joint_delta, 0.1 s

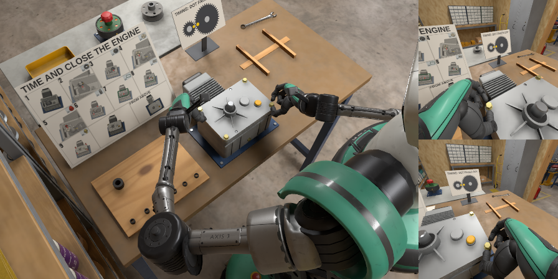R joints -2 33 -41 128 -19 -77 108, 392 -96 1002, 39 41 -82, 72 -70 0, 11, tips 18 28 106, 17 66 108, 6 43 74, -10 40 66, -21 39 60. L joints 51 48 -72 90 76 -30 33, 517 89 1001, -12 -55 -83, -98 21 0, 11, tips 17 -29 106, 18 -66 108, 6 -44 74, -10 -40 66, -21 -39 60. Torso joints 440. Base. Camera 5 471 1926, 39 -32 -87, -63 -78 0

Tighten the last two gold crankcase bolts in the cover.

R511594524511638627418501t500500500i500500500m500500500r500500499l500500500 L427502558581169457873501t500500500i500500500m500500500r500500499l501500499 B500500500
